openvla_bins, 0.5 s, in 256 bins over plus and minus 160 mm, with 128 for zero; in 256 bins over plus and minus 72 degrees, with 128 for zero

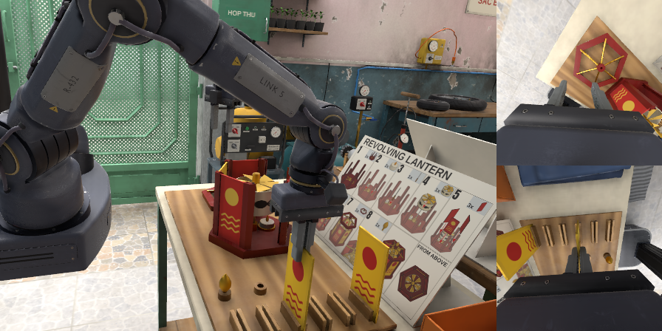R 89 148 649, -7 95 31, -94 4 -34, 3. L -82 -119 1180, -7 95 31, 79 25 -56, 48. Base. Camera 1251, 7 -95 -31

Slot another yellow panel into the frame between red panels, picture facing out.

132 77 117 128 132 129 0 128 128 128 128 128 128 110 128 128 128
